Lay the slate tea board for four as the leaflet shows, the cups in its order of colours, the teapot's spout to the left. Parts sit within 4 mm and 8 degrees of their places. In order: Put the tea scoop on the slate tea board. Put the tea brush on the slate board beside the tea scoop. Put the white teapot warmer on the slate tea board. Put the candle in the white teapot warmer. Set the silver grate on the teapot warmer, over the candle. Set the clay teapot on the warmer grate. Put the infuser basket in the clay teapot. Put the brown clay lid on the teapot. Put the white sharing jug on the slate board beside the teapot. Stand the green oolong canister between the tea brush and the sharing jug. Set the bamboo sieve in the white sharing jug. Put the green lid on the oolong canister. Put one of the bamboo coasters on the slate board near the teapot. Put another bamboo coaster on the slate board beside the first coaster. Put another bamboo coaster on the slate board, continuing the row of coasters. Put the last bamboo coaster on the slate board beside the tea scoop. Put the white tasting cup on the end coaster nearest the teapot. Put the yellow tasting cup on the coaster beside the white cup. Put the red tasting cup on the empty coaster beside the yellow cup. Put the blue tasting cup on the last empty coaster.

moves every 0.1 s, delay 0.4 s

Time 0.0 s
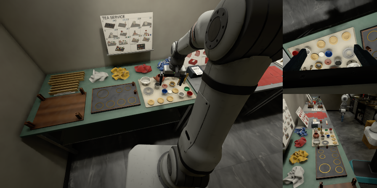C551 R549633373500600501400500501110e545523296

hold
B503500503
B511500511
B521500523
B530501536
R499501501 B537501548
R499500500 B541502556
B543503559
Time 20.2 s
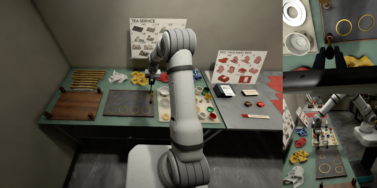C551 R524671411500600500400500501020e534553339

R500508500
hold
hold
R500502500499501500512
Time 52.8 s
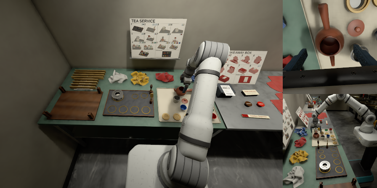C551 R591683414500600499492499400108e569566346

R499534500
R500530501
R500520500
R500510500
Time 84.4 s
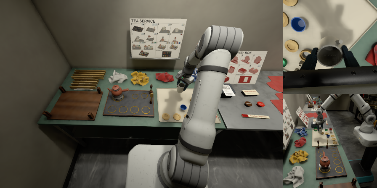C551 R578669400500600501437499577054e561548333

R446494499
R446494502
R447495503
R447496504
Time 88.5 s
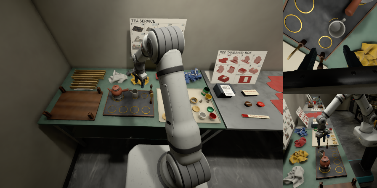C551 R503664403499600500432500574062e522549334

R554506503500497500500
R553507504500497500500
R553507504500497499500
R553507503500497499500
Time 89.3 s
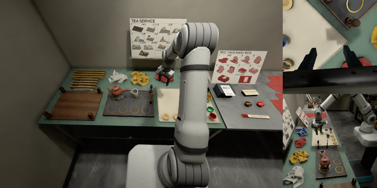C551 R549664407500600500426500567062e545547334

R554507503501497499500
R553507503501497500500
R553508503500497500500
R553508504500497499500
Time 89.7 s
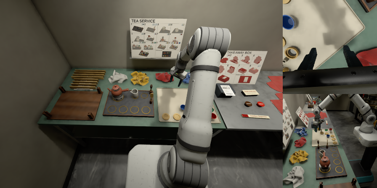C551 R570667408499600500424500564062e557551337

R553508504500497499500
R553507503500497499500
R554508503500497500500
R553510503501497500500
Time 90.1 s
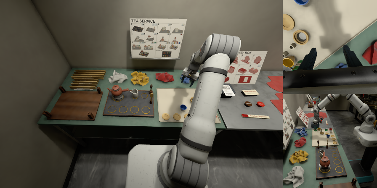C551 R596671410499600500420500560062e569557339

R553511503
R551513503500498499500
R547515503500497499500
R534517503500497500500
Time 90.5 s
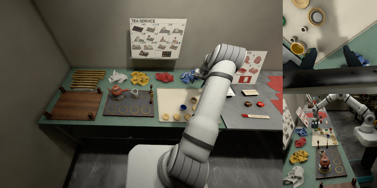C551 R620674412500600500417500556062e582567341

R521516501501497500500
R509509501501498499500
R502502500
hold
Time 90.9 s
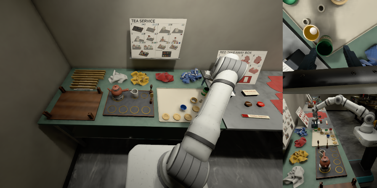C551 R641680414500600500415500553062e594581342

R500500500
R500501500
R500508500
R500515500499500500500
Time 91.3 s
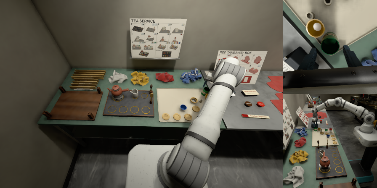C551 R645684414500600500414500551062e597588343

R500519500
R499518500
R499512500
R500507500
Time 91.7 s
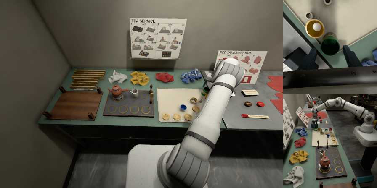C551 R645685414500600501414500551062e597588344

R500503500
hold
hold
R500500500500500500477
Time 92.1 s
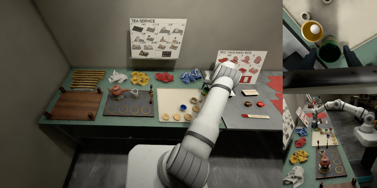C551 R645693414500600499414501551062e598594345

hold
hold
hold
hold
hold
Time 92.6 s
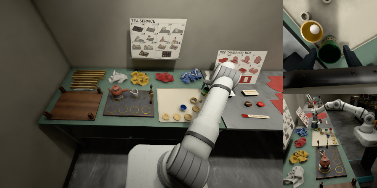C551 R645693414500600500414501551059e598594345

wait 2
R500486500
R499472500
R494460499
R486457498
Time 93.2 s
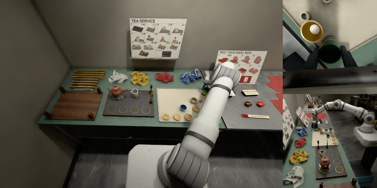C551 R645693414500600500414501551048e598594345

R471463499
R458475497
R450484496
R447488497
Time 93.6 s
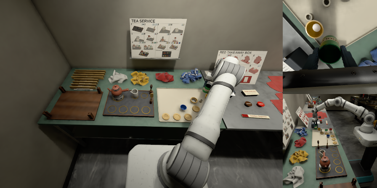C551 R643681414501600500414501551048e596587343

R445490497
R445490496500500501500
R446490496
R446491496
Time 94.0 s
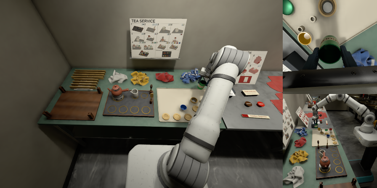C551 R624670413501600500414501551048e586570341

R446491497
R445490497
R445490496
R446491496
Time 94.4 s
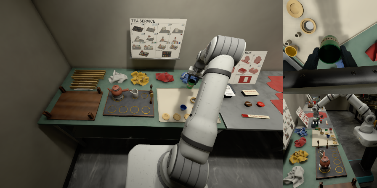C551 R600666411500600500414500551048e574558339

R446491497
R446491497
R446491496
R446490496
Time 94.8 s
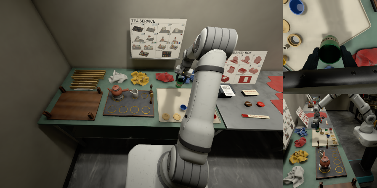C551 R576663409500600500414500551048e561551336

R446491496
R446491497
R446492497
R447493497
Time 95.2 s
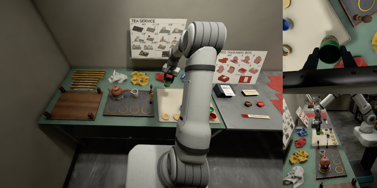C551 R552659407500600500414500551048e549546333

R451501497
R458512497
R470529498
R482543499
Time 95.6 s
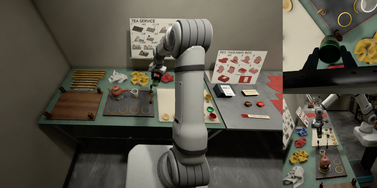C551 R528655406500600500414500551048e538543330

R491551500
R497550500
R499540499
R500528499
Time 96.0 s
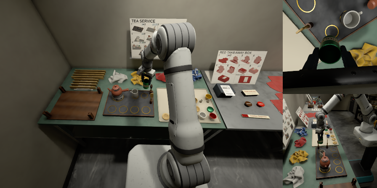C551 R512664405500600500414500551048e529546333

R500514499
hold
hold
hold
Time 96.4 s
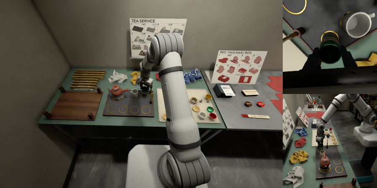C551 R510682404500600500414500551048e526557341

hold
R500506501
R500511501
R500510501499500500500
R500506500
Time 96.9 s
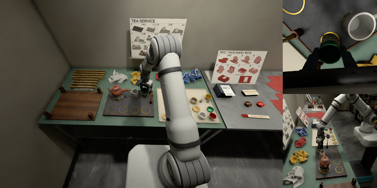C551 R510686404499600500414500551048e525559343

R500503499
R500502500500500500511
hold
hold
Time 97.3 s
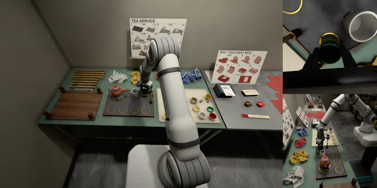C551 R510689405500600499414500551048e525562344

hold
hold
hold
R502486499
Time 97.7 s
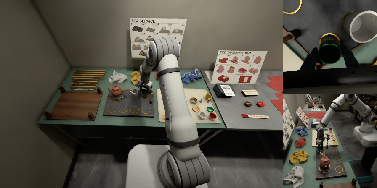C551 R510690405500600499414500551055e525563345

R505471497501500500512
R516465492
R528468487
R540478483
R547490480
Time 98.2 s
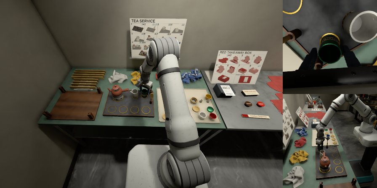C551 R511688404500600499414500551059e525561344

R551499479
R552504480
R552506482
R552508484
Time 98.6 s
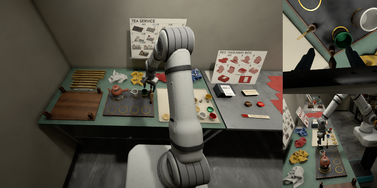C551 R522675400499600500414499551071e532550336

R553508488
R553508491
R554508494
R554508497
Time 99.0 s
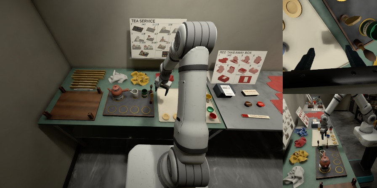C551 R545676392499600500414499551071e545546333

R554507500
R554507502
R554509504
R554510506
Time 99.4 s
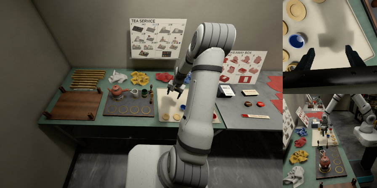C551 R565679388499600500414499551071e558547333

R552512507501499499500
R548515507
R535517505
R520517503
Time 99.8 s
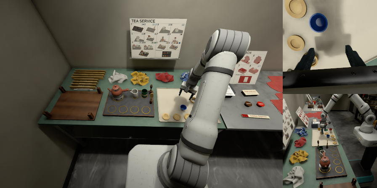C551 R589683388499600500414500551071e571553335

R508511502
hold
hold
hold
